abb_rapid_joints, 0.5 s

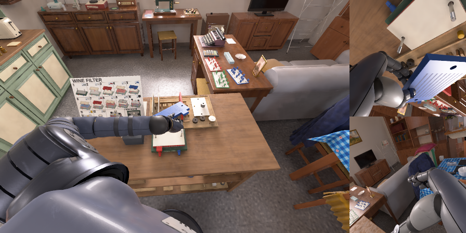R joints -10 46 64 126 82 -75 52, 408 -452 565, 61 63 -48, 78 -59 22, 96, tips 15 -12 123, 21 106 124, 4 106 125, -13 107 122, -28 104 102. L joints 11 57 -43 123 8 -62 -78, 492 310 213, 88 41 -24, 1 48 88, 6, tips 14 -37 124, 25 -57 125, 7 -59 126, -10 -43 56, -22 -42 51. Torso joints 896. Base. Head 35 51. Camera 113 43 782, 52 36 -78, 57 -82 0
T_ROB_R: MoveAbsJ [-10.1,46.3,63.9,125.7,82.4,-74.7,51.9], vmax, fine, tool0;
T_ROB_R: g_MoveTo 96.0;
T_ROB_R: Set_thumb [14.9,-12.0,123.1];
T_ROB_R: Set_index [21.1,105.6,124.2];
T_ROB_R: Set_middle [3.9,106.3,125.3];
T_ROB_R: Set_ring [-12.6,106.7,121.6];
T_ROB_R: Set_little [-28.2,104.3,102.2];
T_ROB_L: MoveAbsJ [10.6,57.3,-42.8,122.8,8.0,-62.2,-78.1], vmax, fine, tool0;
T_ROB_L: g_MoveTo 5.7;
T_ROB_L: Set_thumb [14.5,-37.1,123.9];
T_ROB_L: Set_index [24.9,-57.0,125.3];
T_ROB_L: Set_middle [7.2,-58.5,125.7];
T_ROB_L: Set_ring [-9.9,-42.8,55.5];
T_ROB_L: Set_little [-21.9,-42.0,50.8];
Set_torso [896.4];
Set_base [0.0,0.0,0.0];
Set_head [34.6,50.8];

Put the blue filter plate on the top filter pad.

T_ROB_L: MoveAbsJ [1.2,58.8,-51.8,124.2,-15.6,-61.3,-82.4], vmax, fine, tool0;
T_ROB_L: g_MoveTo 0.0;
T_ROB_L: Set_thumb [16.8,-70.4,106.5];
T_ROB_L: Set_index [21.4,-42.8,119.9];
T_ROB_L: Set_middle [5.0,-38.1,114.4];
T_ROB_L: Set_ring [-10.0,-42.7,55.7];
T_ROB_L: Set_little [-21.4,-41.6,51.2];
